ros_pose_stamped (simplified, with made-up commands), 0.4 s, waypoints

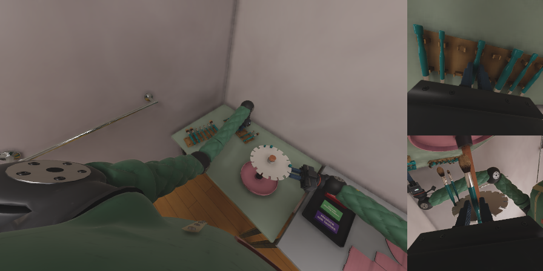R 570 -243 922, -3 100 0, -100 -3 0, 21. L 909 36 786, 0 0 -100, 62 78 0, 12. Base. Camera 135 23 1565, 59 25 -77, 38 -92 -1
right_pose: {position: {x: 0.5701, y: -0.2430, z: 0.9222}, orientation: {x: -0.508, y: 0.493, z: 0.507, w: 0.492}}
right_gripper: {position: 0.0208}
left_pose: {position: {x: 0.9087, y: 0.0355, z: 0.7855}, orientation: {x: -0.330, y: -0.944, z: -0.001, w: 0.002}}
left_gripper: {position: 0.0123}
base: {forward: 0.0000, left: 0.0000, turn_left: 0.000}

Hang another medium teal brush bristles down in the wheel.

right_pose: {position: {x: 0.5704, y: -0.2439, z: 0.9217}, orientation: {x: -0.511, y: 0.494, z: 0.505, w: 0.489}}
right_gripper: {position: 0.0265}
left_pose: {position: {x: 0.9087, y: 0.0355, z: 0.7935}, orientation: {x: -0.329, y: -0.944, z: 0.001, w: -0.007}}
left_gripper: {position: 0.0091}
base: {forward: 0.0001, left: 0.0001, turn_left: 0.001}
